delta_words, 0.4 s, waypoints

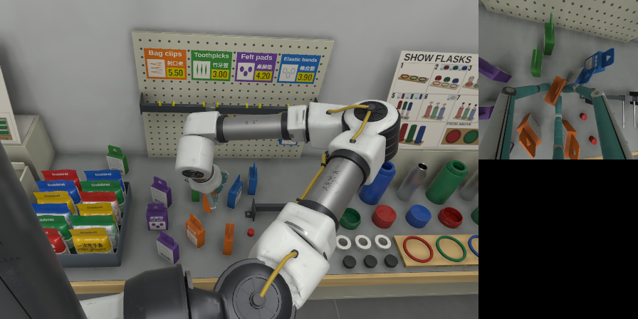R -3 828 659, 15 90 40, 94 0 -34, 22, tips 0 -26 200, 11 7 200, -11 7 200. Base. Camera 925, 6 72 70, 100 -9 0

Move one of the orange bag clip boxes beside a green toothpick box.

R down 5 tipaway 0 close 15t500508498i496494498m504494498 B500500500
